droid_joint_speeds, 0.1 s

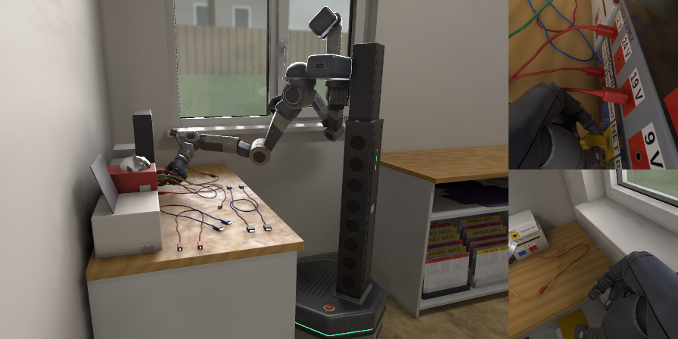R joints 63 48 -51 132 78 -86 57, 370 -94 1044, -10 73 -68, 99 13 0, 19, tips 15 23 125, 15 70 126, 6 43 74, -10 40 66, -21 39 60. L joints 2 40 30 59 -69 -81 151, 519 536 803, 46 64 -62, 88 -44 19, 2, tips 9 -36 123, 16 -62 126, 7 -44 67, -10 -42 60, -22 -40 54. Torso joints 521. Base. Camera -534 1446 1175, 54 -81 -23, -83 -55 0

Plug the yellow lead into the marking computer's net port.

[0.00, 0.00, 0.00, 0.01, 0.00, 0.00, 0.01, 0.80, 0.000, 0.000, 0.000, 0.000, 0.000, 0.000, 0.000, 0.000, 0.000, 0.000, 0.000, 0.000, 0.000, 0.000, 0.000, 0.01, 0.00, 0.00, 0.00, 0.00, 0.01, 0.00, 0.87, 0.018, 0.014, 0.004, 0.000, 0.000, 0.000, 0.000, 0.000, 0.000, 0.000, 0.000, 0.000, 0.000, 0.000, 0.000, 0.000, 0.000, 0.000, 0.00]
